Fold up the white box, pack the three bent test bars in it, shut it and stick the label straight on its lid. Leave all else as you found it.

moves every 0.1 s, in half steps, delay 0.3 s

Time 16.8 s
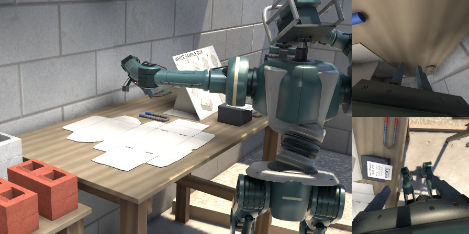C517 R612598720499600499599501485110e684563722 L475638780537576553437479575030e479593680

L505502554509464488500
L505504554509464488500
L503504554509464488500
L501504553507464487500
L498506555507464487500
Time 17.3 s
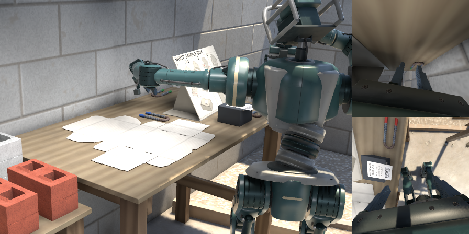C517 R612598720499600499599501485110e684563722 L477638794525568569414483548030e480592683

L496508554509464488500
L494508554509462488500
Re498500500 L494508554507462487500e515490544
L496508554507464485500
L495504552509466488500
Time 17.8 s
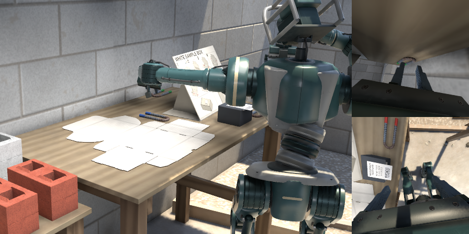C517 R612598720499600499599501485110e684563722 L477640809508561579402491517030e482592691

L498506530506478491500
L497502512503490497500
hold
hold
L514504511500514500500
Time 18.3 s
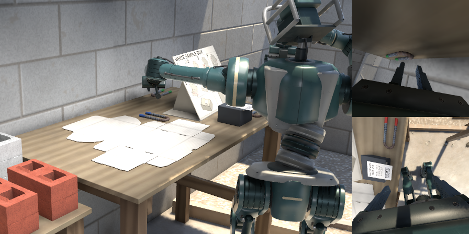C517 R612598720499600499599501485110e684563722 L476641820493556583400500491030e486591702

L526506524500526500500
L532510531500534500500
L534510532502536500500
L536510532502538500500
L534508532502536500500
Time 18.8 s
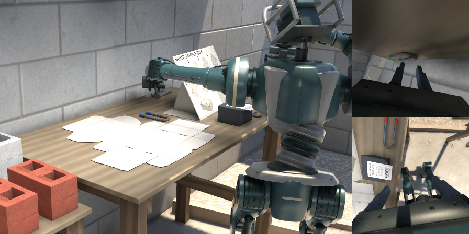C517 R612598720499600499599501485110e684563722 L479642823502556583400500502030e487592705

L526516522502526500500
L512524509
L502528502502502500500
L498526500
L498520500
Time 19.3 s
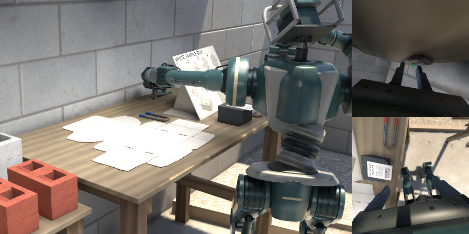C517 R612598720499600499599501485110e684563722 L487646830525555580405500530030e495600716

hold
hold
L500504500498500500470
hold
hold
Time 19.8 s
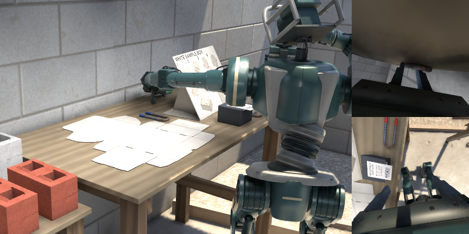C517 R612598720499600500599501485110e684563722 L487650830525554580405500530030e496603717

hold
hold
hold
hold
hold
